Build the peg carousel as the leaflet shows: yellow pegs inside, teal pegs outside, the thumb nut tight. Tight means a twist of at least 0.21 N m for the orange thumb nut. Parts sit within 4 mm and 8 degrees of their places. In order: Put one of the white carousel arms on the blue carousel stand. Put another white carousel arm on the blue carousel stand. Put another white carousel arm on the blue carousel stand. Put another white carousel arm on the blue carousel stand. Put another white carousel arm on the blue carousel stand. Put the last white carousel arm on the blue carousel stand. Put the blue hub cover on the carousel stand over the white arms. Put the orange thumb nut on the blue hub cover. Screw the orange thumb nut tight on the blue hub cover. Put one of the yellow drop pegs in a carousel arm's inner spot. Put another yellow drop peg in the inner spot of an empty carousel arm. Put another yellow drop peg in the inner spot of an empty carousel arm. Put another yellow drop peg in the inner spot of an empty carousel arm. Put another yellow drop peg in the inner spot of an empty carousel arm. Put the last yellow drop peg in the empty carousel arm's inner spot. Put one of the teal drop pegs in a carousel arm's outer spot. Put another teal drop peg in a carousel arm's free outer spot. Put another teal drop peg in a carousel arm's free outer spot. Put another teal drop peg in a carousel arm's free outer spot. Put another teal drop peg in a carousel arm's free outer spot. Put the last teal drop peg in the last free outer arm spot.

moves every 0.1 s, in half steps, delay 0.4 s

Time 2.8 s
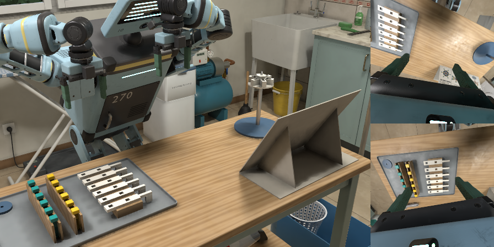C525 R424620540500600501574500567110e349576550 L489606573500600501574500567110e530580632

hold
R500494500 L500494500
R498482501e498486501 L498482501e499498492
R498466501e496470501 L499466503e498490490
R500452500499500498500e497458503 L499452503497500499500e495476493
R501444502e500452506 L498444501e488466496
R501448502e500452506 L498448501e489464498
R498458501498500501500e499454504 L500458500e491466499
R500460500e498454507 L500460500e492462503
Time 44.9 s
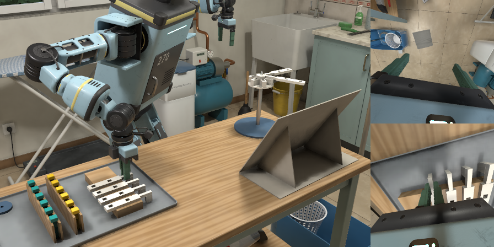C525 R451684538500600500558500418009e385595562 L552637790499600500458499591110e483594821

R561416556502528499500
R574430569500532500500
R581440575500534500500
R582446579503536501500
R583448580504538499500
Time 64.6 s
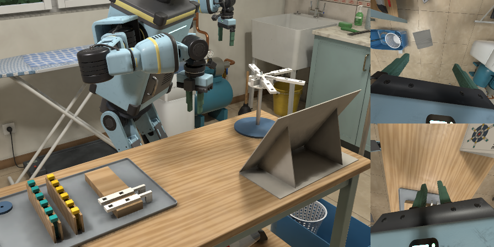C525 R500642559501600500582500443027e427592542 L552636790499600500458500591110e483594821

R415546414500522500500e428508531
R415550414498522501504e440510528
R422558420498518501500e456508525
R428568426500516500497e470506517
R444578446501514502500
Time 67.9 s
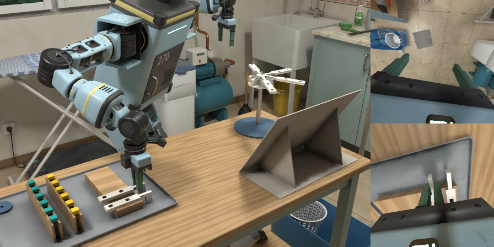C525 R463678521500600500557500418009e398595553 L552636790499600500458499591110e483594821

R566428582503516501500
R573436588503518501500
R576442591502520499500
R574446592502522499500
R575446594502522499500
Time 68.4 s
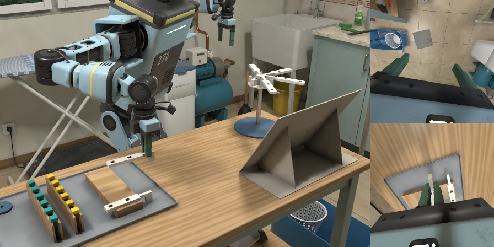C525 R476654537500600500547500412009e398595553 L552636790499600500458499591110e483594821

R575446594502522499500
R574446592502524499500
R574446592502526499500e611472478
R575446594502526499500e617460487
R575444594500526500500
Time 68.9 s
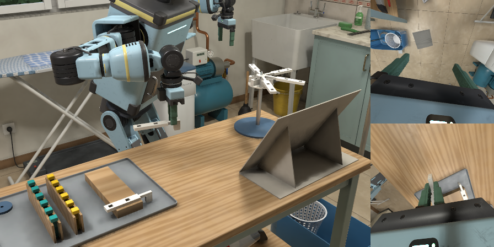C525 R493641559500600500530500405009e417592544 L552636790499600500458499591110e483594821

R572446593502526499500
R573452595503526501500
R576456596502524499500e622456530
R578462597502524499500e618452542
R578470597502524499500
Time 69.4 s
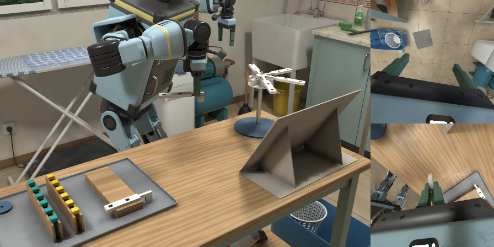C525 R513626584500600499506499400009e449583542 L552636790499600500458499591110e483594821

R579476599500524500500
R580488601500522500500
R580494601502522499500
R580498601502520499500
R580500601502518499500
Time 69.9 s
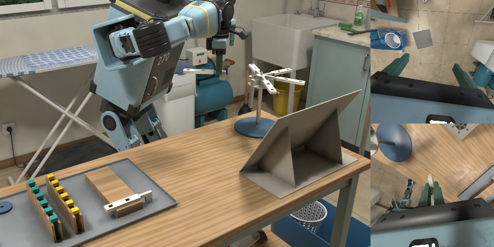C525 R534617610500600499483499401009e481572554 L552636790499600500458499591110e483594821

R581504600501516497500e576488598
R578510595499514498500
R562522577499512498500
R546536556502508499500
R527540528502504499500
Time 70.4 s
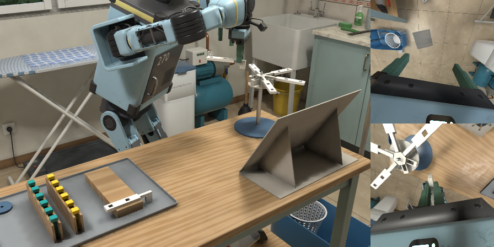C525 R557616641500600500464500407009e506568579 L552637790499600500458499591110e483594821

R511536507
R501524497
hold
R499502498
hold
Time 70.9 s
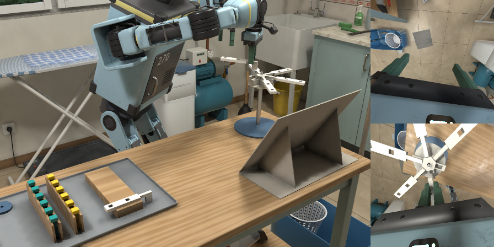C525 R566625651500600500460500409009e515572592 L552636790499600500458499591110e483594821

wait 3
R500504500
R500508500
R500514500
R500516500
R502514499
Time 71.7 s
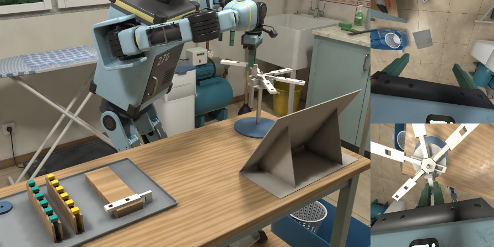C525 R566626651500600500460500408009e515573592 L552636790499600500458500591110e483594821

R502512499
R500512500
R500512500
hold
R500502500
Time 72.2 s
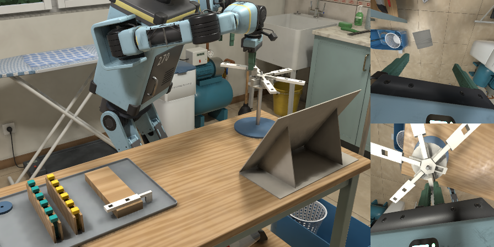C525 R566629651500600500460500408009e516575592 L552636790499600500458499591110e483594821

hold
hold
R500510500
R500518500
R500520500
R500518500
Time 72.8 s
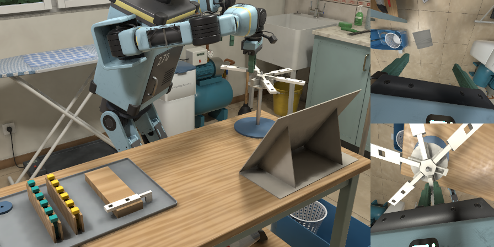C525 R566631651500600500460500408009e516576591 L552636790499600500458500591110e483594821

R500512500
R500506500500500500515
R500502500500500500510
hold
hold
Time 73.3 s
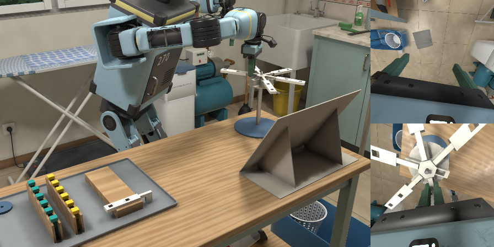C525 R566636651500600500460500408009e516578591 L552636790499600500458499591110e483594821

hold
hold
R500500500500500500505
hold
hold
hold
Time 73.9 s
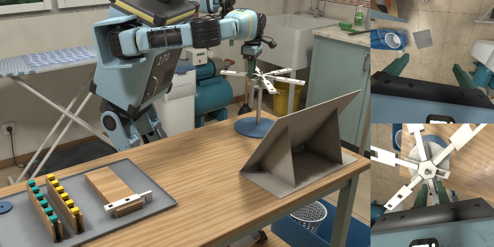C525 R566636651500600500460500408019e516578591 L552636790499600500458499591110e483594821

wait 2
R499476496
R492452490500498500500
R474446463499494498500
R452458432500490500504
R437472408500488500500
R429488398500484500500
R428496396500482500500
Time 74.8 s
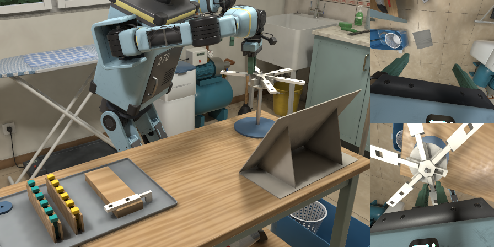C525 R563628648500600500462500408019e514574588 L552637790499600500458500591110e483594821

R429500398499482503500e416504416
R426504397499480503500e407506421
R426506397498478501500
R427512395498478501500
R428516396501478502500
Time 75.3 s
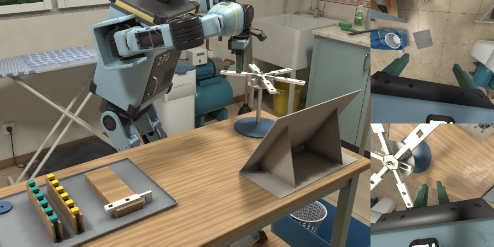C525 R547624624501600500474501403023e494573563 L552637790499600500458500591110e483594821

R429524398501476502500
R429528398498476501500e384528462
R429534400498476501500e383528472
R432536401498476501505e387532482
R430544402498476501500e388532492
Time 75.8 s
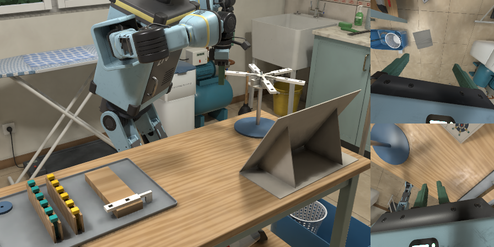C525 R528627596501600501494501400023e465580545 L552636790499600500458500591110e483594821

R433542403498476501500
R431542404498474501497
R433544403498476501500
R433542403498476501500
R430542402498476501500
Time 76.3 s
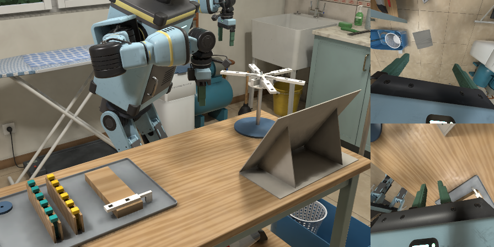C525 R509637570501600500516500401028e434588541 L552636790499600500458500591110e483594821

R430542402498478501500
R432544401498480501500
R433544405500480500505
R433548405500482500500
R437558410498484501500
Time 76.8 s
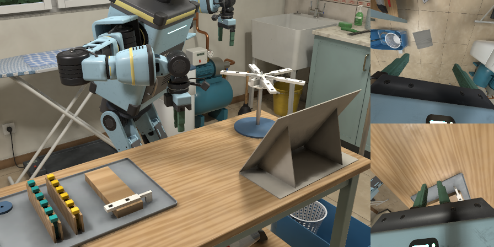C525 R491649544500600500538500408025e411594546 L552636790499600500458500591110e483594821

R443568421498484501500e489508506
R458574443498486501500e502508499
R474572465498490501500e510506498
R491556482e513502495
R498540494500498500503e512502498
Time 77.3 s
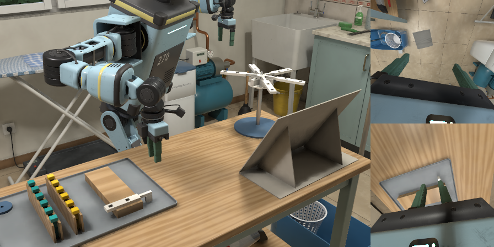C525 R472665517500600501554500416030e404595550 L552637790499600500458500591110e483594821

R503522501e506500498
R503508501499500498495e502502499
hold
hold
hold
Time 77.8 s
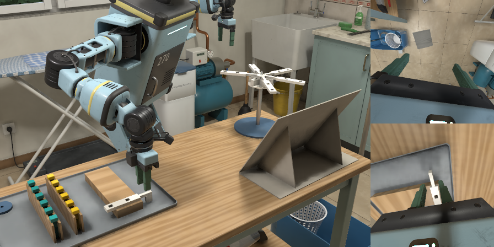C525 R469678512500600500558500419033e406596549 L552636790499600500458500591110e483594821

hold
hold
R497510499
R495518498499502503500
R496526499
R500526500500500500500
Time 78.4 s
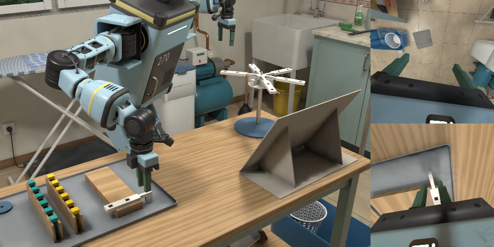C525 R469678512501600500558500419028e406596549 L552636790499600500458499591110e483594821

R502522499
R500516500
R500508500
hold
R500500500
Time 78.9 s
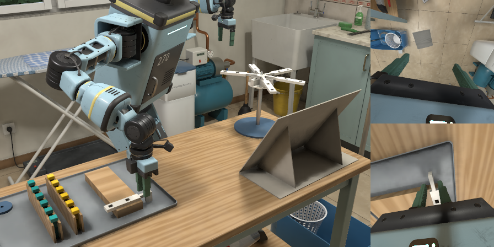C525 R468684512500600500558500418028e408597548 L552636790499600500458499591110e483594821

R500500500500500500472
R500502500
hold
hold
hold
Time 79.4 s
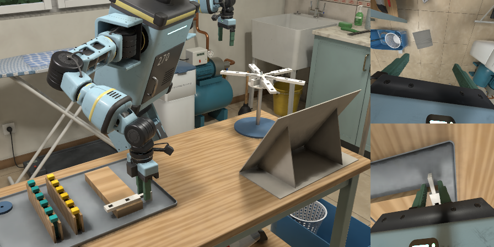C525 R468686512500600500558500418015e408597548 L552636790499600500458500591110e483594821

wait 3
R500476500
R501448502
R508420510
R517406524
R536408546
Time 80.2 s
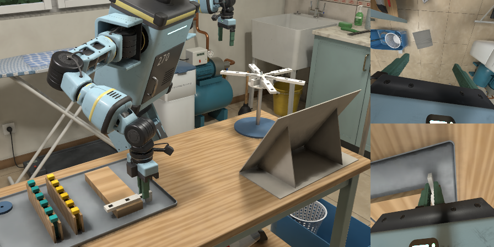C525 R468682512500600500558500418009e408597548 L552636790499600500458499591110e483594821

R555420569
R567436584
R572448591
R573454595502500499500
R573456595
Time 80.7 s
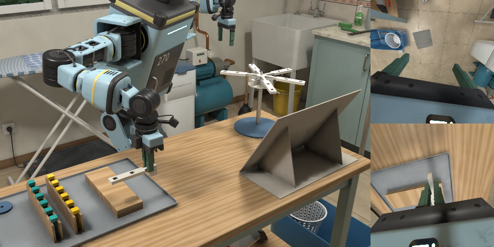C525 R476661521500600499558499418009e404595550 L552636790499600500458499591110e483594821

R575458594e566490476
R575458594e576482476
R572456593502498499500e585476482
R573458595e590476484
R573456595
